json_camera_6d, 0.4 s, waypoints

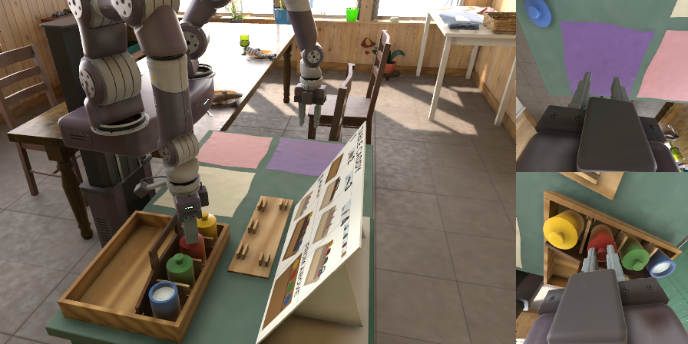R -153 141 889, 2 85 52, 32 49 -81, 20. L 170 -165 1293, 3 86 52, -93 -16 32, 39. Base. Camera 1538, -2 -85 -52
{"right": {"position": [-0.153, 0.141, 0.889], "rotation": [0.949, -0.180, 0.260, 0.315, 0.488, -0.814], "gripper": 0.020}, "left": {"position": [0.170, -0.165, 1.293], "rotation": [-0.358, 0.490, -0.795, -0.933, -0.164, 0.319], "gripper": 0.039}, "base": [0.000, 0.000, 0.000]}

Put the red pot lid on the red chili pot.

{"right": {"position": [-0.153, 0.141, 0.890], "rotation": [0.949, -0.179, 0.260, 0.315, 0.487, -0.814], "gripper": 0.031}, "left": {"position": [0.169, -0.165, 1.293], "rotation": [-0.345, 0.492, -0.799, -0.938, -0.151, 0.311], "gripper": 0.039}, "base": [0.000, 0.000, 0.000]}
